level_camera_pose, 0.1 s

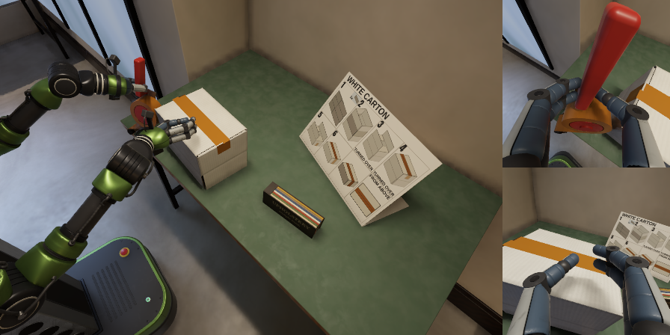R -184 603 596, 68 19 71, 72 -31 -62, 20, tips 0 -19 146, 12 18 147, -12 17 146. L -375 616 780, 24 61 76, 95 0 -30, 17, tips 0 18 145, 12 -14 147, -12 -18 147. Base. Camera 855, 0 81 58, 100 0 0
R454651399568519571572469438020t500500500i500500500m500500500 L406654445524561576595500470017t500500500i500500500m500500500 B500500500

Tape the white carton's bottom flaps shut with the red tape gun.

Ri500501500 L409661454520574564595500470002t500478490i500515494m500523490
